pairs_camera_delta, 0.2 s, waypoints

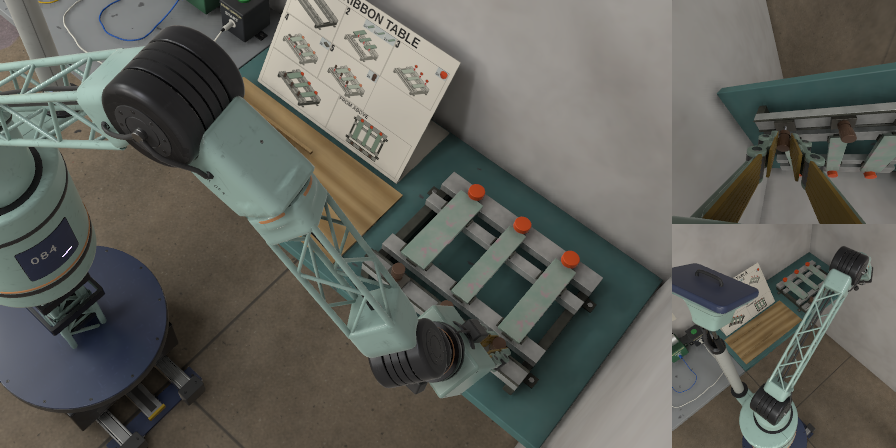R 276 219 1327, 52 11 84, -51 -75 42, 24. Base. Camera 1349, 5 -51 -86

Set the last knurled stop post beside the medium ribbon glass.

position x=+0 y=+2 z=+4 rotation rx=+0.2 ry=-0.1 rz=+0.1 grip=-13 | base forward=+0 left=+0 turn_left=+0.0
